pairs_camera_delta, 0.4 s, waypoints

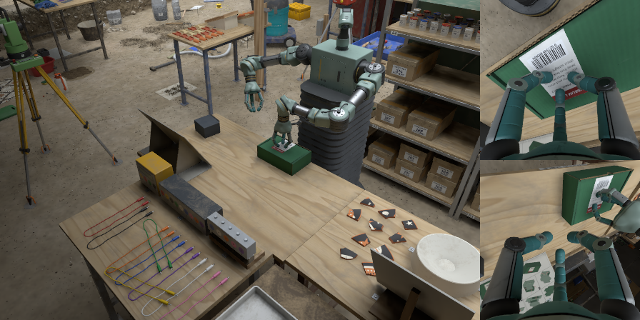R 81 -280 2119, 14 99 3, 12 2 -99, 28, tips 0 -22 147, 19 11 146, -19 11 147. L 224 -84 2035, 3 80 59, 71 40 -58, 28, tips 0 22 146, 19 -11 147, -19 -11 146. Base. Camera 2030, -4 -80 -60

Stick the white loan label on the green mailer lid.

R: position x=-1 y=+1 z=+0 rotation rx=-0.5 ry=-0.6 rz=-0.6 grip=+1 thumb thumb_x=+0 thumb_y=-1 thumb_z=+0 index index_x=+0 index_y=+0 index_z=+0 middle middle_x=-1 middle_y=+0 middle_z=+0 | L: position x=+1 y=-8 z=-5 rotation rx=+0.4 ry=+0.2 rz=-0.4 grip=+1 thumb thumb_x=+0 thumb_y=+0 thumb_z=+0 index index_x=+0 index_y=+0 index_z=+0 middle middle_x=+0 middle_y=-1 middle_z=+1 | base forward=+0 left=+0 turn_left=+0.0
